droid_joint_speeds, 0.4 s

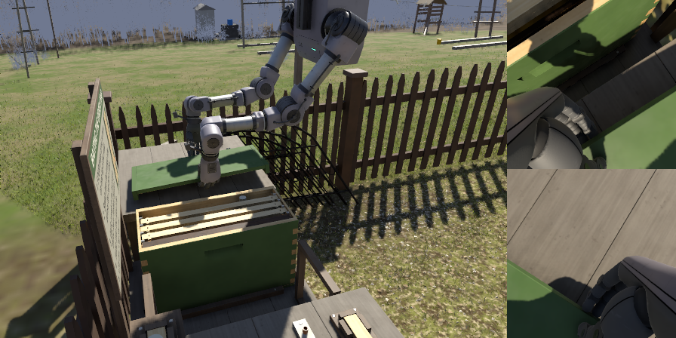R joints 27 -11 62 4 -83 100, 570 -104 70, 13 77 -62, -2 -62 -78, 15, tips 16 36 123, 22 64 125, 5 68 126, -12 66 123, -31 61 109. L joints 28 -8 60 7 -83 97, 576 124 71, 11 -78 -62, -2 -62 78, 17, tips 15 -32 123, 22 -64 125, 5 -63 125, -12 -61 122, -32 -66 109. Torso joints 605. Base. Camera 777 1403 783, -28 -84 -47, -95 32 -1

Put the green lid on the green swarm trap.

[-0.02, -0.04, 0.39, -0.04, -0.37, 0.04, 0.82, -0.002, -0.020, 0.005, -0.001, 0.002, 0.004, 0.000, 0.000, 0.002, 0.000, 0.006, 0.001, -0.003, 0.009, 0.000, -0.02, -0.03, 0.39, -0.03, -0.37, 0.05, 0.99, 0.001, -0.003, -0.001, 0.000, 0.004, 0.000, 0.000, 0.007, -0.001, 0.000, 0.000, 0.000, 0.000, 0.000, 0.000, 0.000, 0.000, 0.000, 0.000]
